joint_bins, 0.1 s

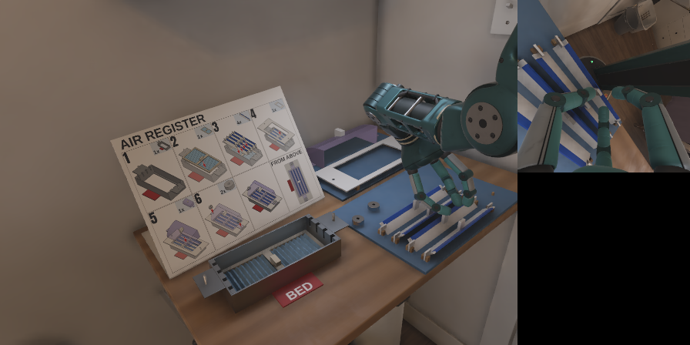R joints 4 12 72 -38 -92 -148, 326 -115 76, -67 -14 -73, -54 77 34, 30, tips 0 -23 152, 20 12 153, -20 11 153. Torso joints 841. Base. Camera -96 422 525, 83 -27 -49, -37 -92 -12

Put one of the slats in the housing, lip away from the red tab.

128 127 125 128 132 131 51 128 128 128 128 128 128 128 128 128 128 128 128 128
